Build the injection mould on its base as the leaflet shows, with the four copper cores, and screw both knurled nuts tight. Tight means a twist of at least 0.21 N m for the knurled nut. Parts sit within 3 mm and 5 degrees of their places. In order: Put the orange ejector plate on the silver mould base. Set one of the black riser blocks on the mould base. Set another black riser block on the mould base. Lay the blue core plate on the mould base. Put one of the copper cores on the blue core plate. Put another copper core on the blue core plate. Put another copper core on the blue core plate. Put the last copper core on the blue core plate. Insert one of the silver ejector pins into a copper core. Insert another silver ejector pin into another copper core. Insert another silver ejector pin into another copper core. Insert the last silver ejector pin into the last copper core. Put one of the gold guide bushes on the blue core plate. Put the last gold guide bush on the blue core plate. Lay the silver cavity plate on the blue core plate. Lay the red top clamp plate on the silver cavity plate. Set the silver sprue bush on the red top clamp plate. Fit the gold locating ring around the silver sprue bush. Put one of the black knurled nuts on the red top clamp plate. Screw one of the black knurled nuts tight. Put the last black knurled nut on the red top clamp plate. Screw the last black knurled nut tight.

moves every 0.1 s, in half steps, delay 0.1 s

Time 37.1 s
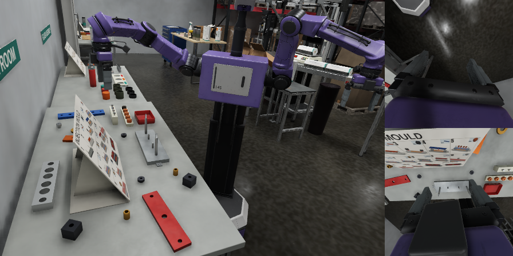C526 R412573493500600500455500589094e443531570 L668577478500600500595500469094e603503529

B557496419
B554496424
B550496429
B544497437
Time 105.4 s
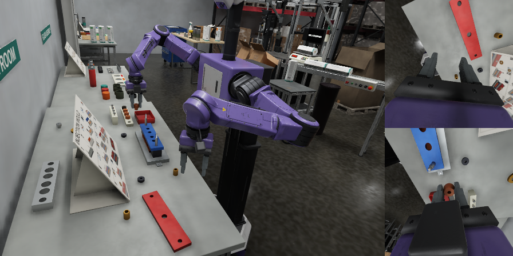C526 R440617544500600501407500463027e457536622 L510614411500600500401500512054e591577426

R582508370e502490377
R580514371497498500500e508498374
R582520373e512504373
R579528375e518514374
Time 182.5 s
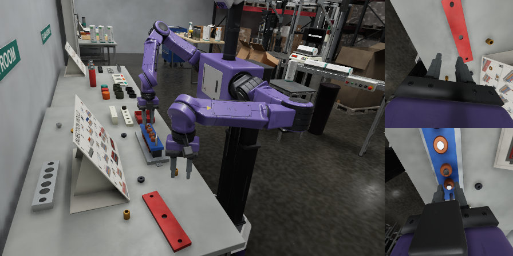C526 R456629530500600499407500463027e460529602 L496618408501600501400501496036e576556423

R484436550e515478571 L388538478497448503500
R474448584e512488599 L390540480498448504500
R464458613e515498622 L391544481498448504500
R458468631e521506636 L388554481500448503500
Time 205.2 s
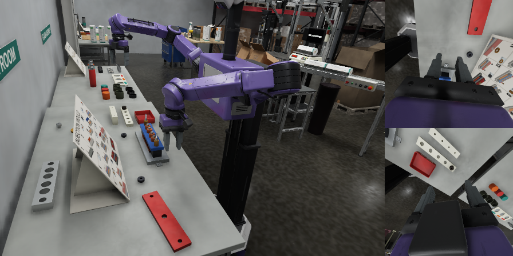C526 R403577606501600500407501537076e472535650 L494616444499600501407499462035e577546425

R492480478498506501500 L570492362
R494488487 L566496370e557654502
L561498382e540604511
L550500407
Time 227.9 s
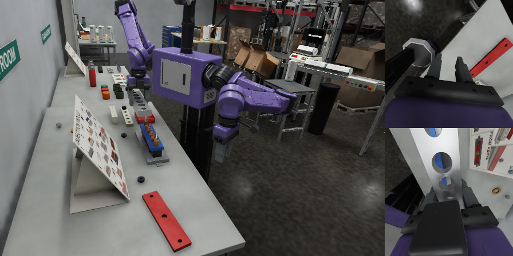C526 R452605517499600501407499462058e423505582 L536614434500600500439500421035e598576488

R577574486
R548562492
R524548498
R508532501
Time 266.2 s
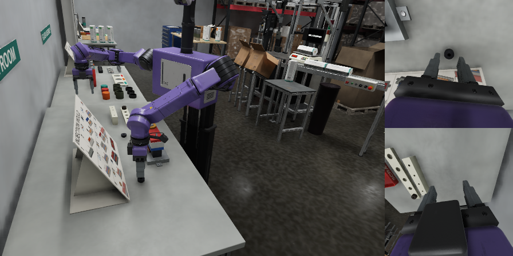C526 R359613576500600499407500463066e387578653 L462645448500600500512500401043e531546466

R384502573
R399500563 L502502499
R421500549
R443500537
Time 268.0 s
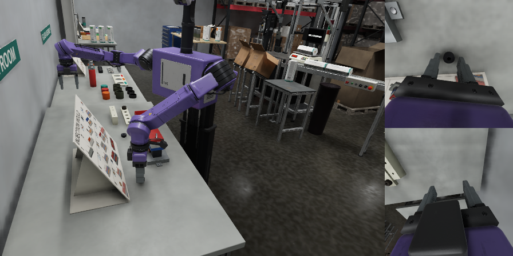C526 R337614590500600500407500463066e388579653 L462652448500600500512500401043e529549465

L500514500
hold
hold
L500502500
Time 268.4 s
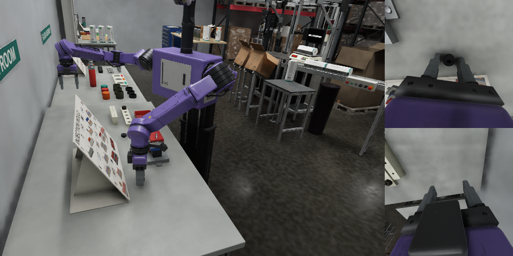C526 R337614590500600500407500463066e388579653 L462654448500600500512500401043e528551465

hold
hold
L500500500500500500460
L500500500500500500460
L500500500500500500471
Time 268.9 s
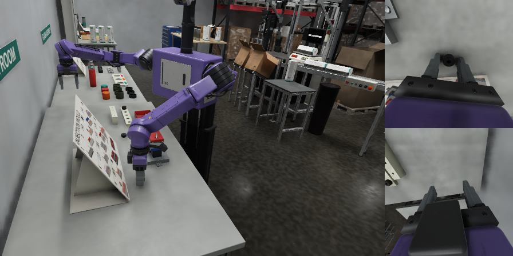C526 R337614590500600500407500463066e388579653 L462654448500600500512500401027e528551465

hold
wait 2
L501482502500498500500
L501464504500492500500
L504438515500480500500
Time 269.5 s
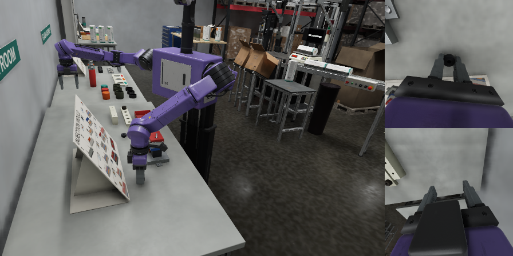C526 R337614590500600500407500463066e388579653 L462654448500600500512500401027e528551465

L507422528500468500500
L510416541500458500500e524436519
L511420548502454499500
L512428549502450499500
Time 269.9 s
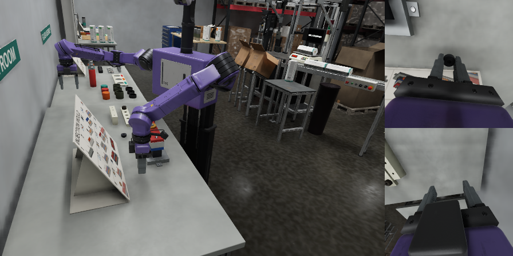C526 R337614590500600500407500463066e388579653 L463641453499600499531499405027e532540468

L511436548502450499500
L511442548502448499500
L511446548502448499500
L511448548500448500500
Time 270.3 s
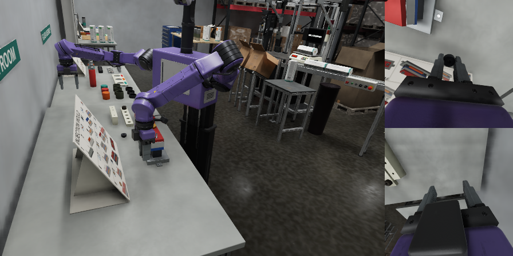C526 R337614590500600500407500463066e388579653 L464632460500600500555500417027e534531473

L512452549500448500500e510450534
L511454551500448500500
L512454552502448499500
L513454554502450499500
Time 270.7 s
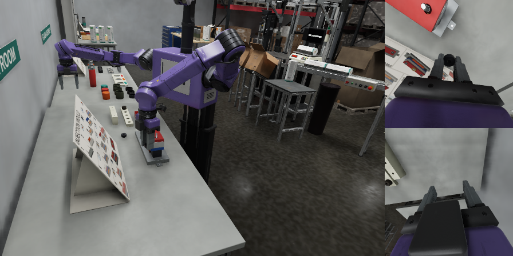C526 R337614590500600500407500463066e388579653 L466624468500600499576500435027e535523478

L513456557502450499500
L513456559502450499500
L514456564500448500500e510452549
L516460570500448500500e512452552
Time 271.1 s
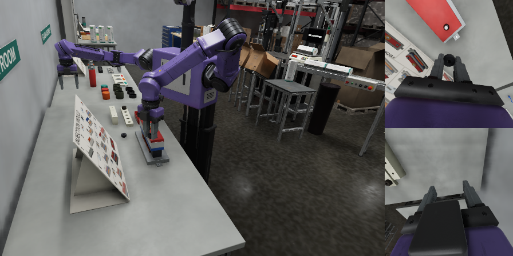C526 R337614590500600500407500463066e388579653 L468618476500600500590500457027e536515486

L518466576500450500500e510454556
L519486573502458499500e501464551
L515506563502466499500e491474539
L510524541502478499500
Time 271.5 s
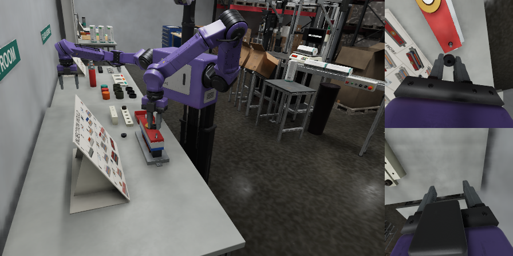C526 R337614590500600500407500463066e388579653 L470614487501600500598499480027e537509494

L505530522500486500500
L502528509
L501522502
L501516502
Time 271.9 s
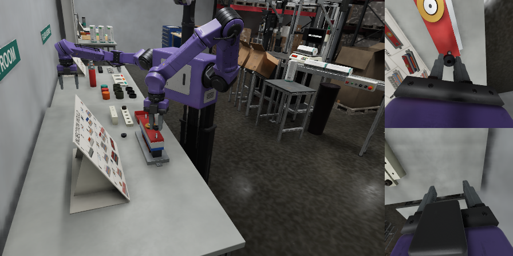C526 R337614590500600500407500463066e388579653 L471619490501600500599499486027e534508495

L501512502
hold
L500504500
hold
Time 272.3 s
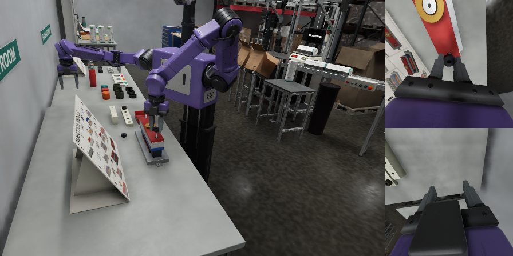C526 R337614590500600500407500463066e388579653 L471620490501600500599499486027e533509495

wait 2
L502504496
L503510495
L503516495
L502520496
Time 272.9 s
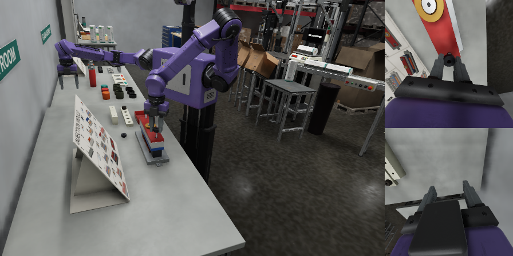C526 R337614590500600500407500463066e388579653 L471621490501600500599499486027e532509494

L502522499
L502522499
L500520500
L500516500
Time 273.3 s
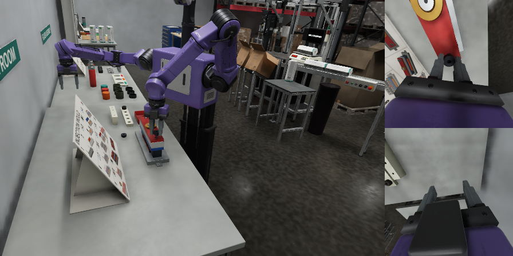C526 R337614590500600500407500463066e388579653 L471624489501600500599499486027e530510494

L500510500
hold
hold
hold
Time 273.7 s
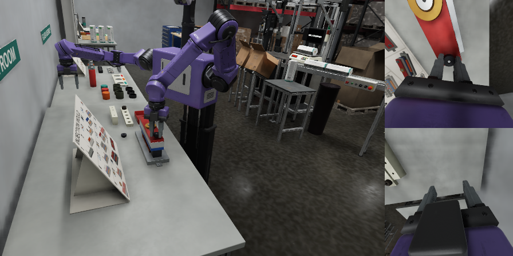C526 R337614590500600500407500463066e388579653 L471626489501600500599499486026e529510493

L502502499501524502500
L502502499501552502500e521520469
L500502500500590500500
L502502499500618500500e537542441
L502502499500636500500
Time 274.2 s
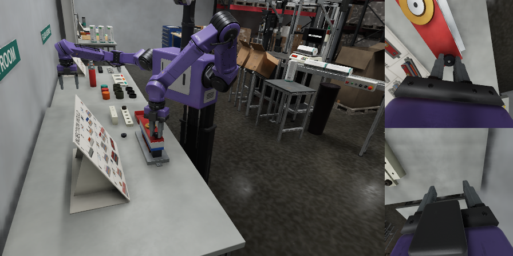C526 R337614590500600500407500463066e388579653 L471626489500600500594500466026e531512490

L502502499500646500500e542558434
L504502499500650500500
L503502497500652500500e538562443
L505502496500652500500
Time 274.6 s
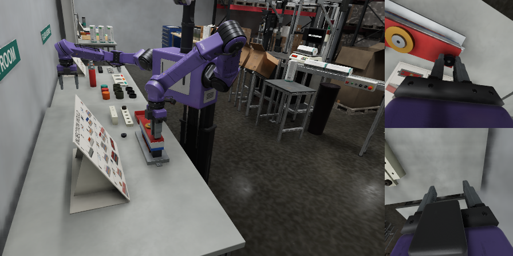C526 R337614590500600500407500463066e388579653 L471626490500600500547500412025e537520481

L505502496500652500500e531562453
L506502495500652500500
L505502493500652500500e526560463
L505502493500652500500e523558465
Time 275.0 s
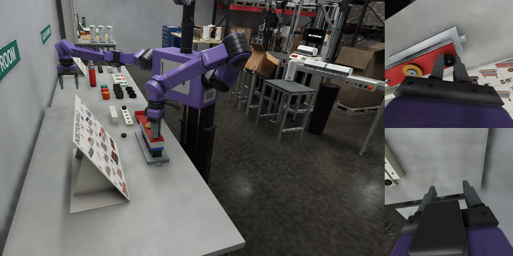C526 R337614590500600500407500463066e388579653 L471626490500600500461500408025e543531473

L504502492498652501500e521556469
L504502492498652501500e520554473
L502502490498652501500e518552478
L502502490498652501500e516550479
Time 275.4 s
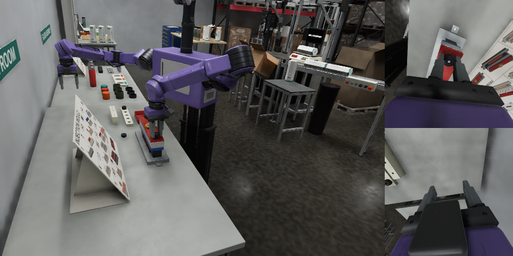C526 R337614590500600500407500463066e388579653 L471626491500600501407500463025e546539468

L501502489498652501500e513548481
R500498497500500500500 L501502489498652501500e514546483
R500500497 L500502490498652501500e511544485
L498502488498652501500e513540487
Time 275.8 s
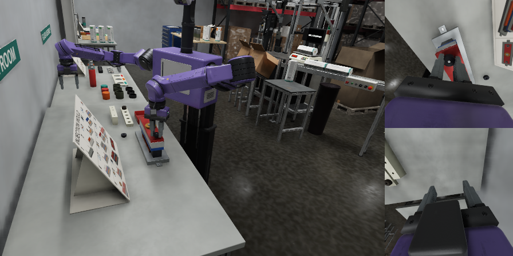C526 R337614590500600500407500463066e388579653 L472626491500600501409500541025e548546466

L497502490498652501500e508542488
L497502490500652503500
L495502491500652503500
L495502491500652503500
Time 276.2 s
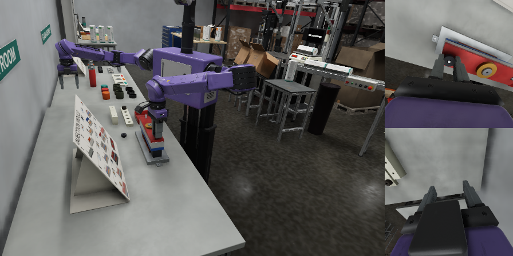C526 R337613590500600500407500463066e388579653 L472626490501600501465500594025e549551464

L495502494500648503500e505536493
L495502494500632503500e503534495
L493502495500608503500e503532495
L495502497500572503500
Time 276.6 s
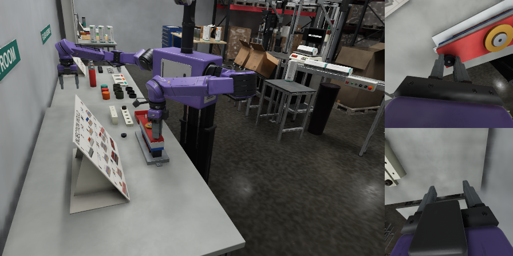C526 R337613590500600500407500463066e388579653 L472626490501600500538499592025e549556463

hold
hold
hold
L496502498500502500500
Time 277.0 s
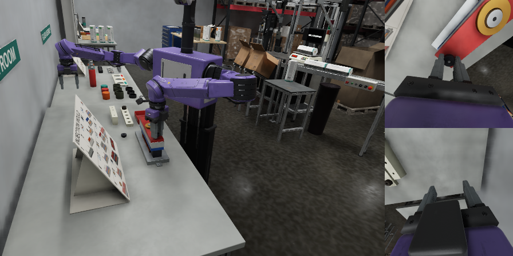C526 R337613590500600500407500463066e388579653 L472626490500600500559500581025e550557463

hold
hold
hold
L496502498500484500515
L496500498500466500512
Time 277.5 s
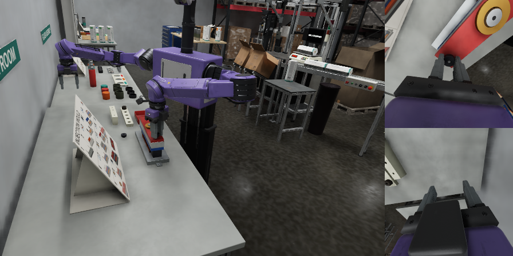C526 R337613590500600500407500463066e388579653 L472626490501600500559500581025e550557463

L496500498500446500500
L499498498500428500500
L500498500498402501500e503478503
L503498500500378500500
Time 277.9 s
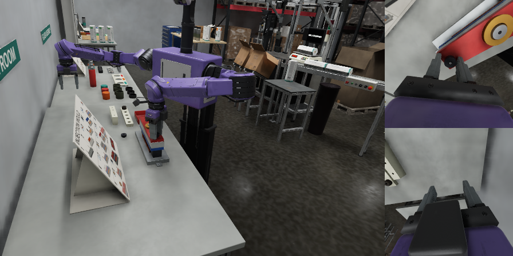C526 R337614590500600500407500463066e388579653 L471626489501600500528500596037e549555463

L500498500500358500500
L500500500500350500500e496464508
L500500500500346500500
L500500500500346500500e495466509
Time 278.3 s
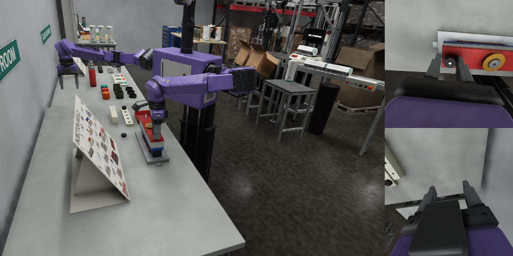C526 R337614590500600500407500463066e388579653 L471626489500600500455500589037e548550464

L500500500500346500500
L500500500500346500500
L500500500500346500500e489458515
L500498500500344500500
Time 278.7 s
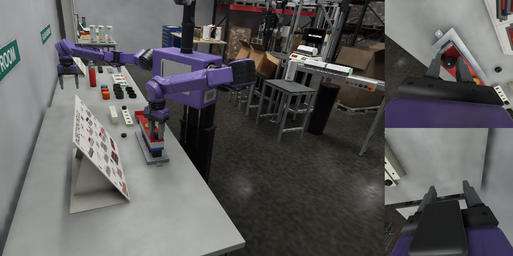C526 R337614590500600500407500463066e388579653 L471626489500600500408500538037e548545466

L500498500500344500500e488456517
L502498499499344498500
L502500499499346498500e485450523
L500500500500346500500
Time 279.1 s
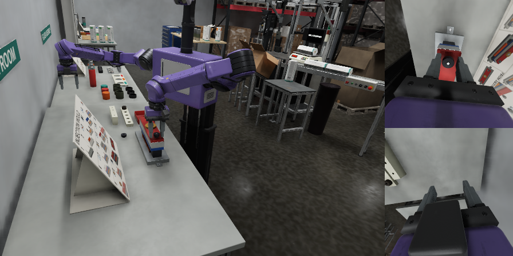C526 R337614590500600500407500463066e388579653 L471626489500600500414500450037e545536469

L500500500500346500500e480450529
L500498500500346500500
L502498499500346500500e475446536
L500498500500344500500
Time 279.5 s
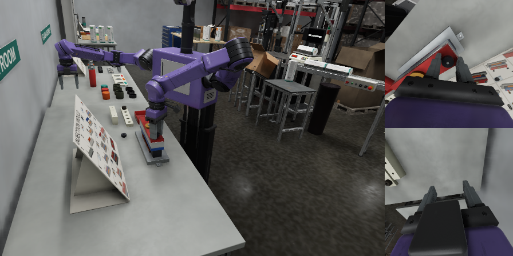C526 R337614590500600500407500463066e388579653 L471626489500600500477500403037e542528474

L500500500500344500500e470444545
L500500500500344500500
L502500499500346500500
L502498499500346500500e462444560
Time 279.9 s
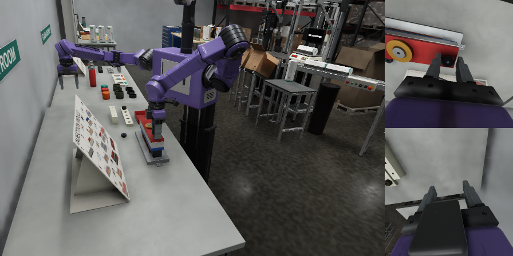C526 R337614590500600500407500463066e388579653 L471626490500600500546500411037e538521480

L502500499500346500500
L500500500500346500500e457452564
L500500500500346500500
L499498498500346500500
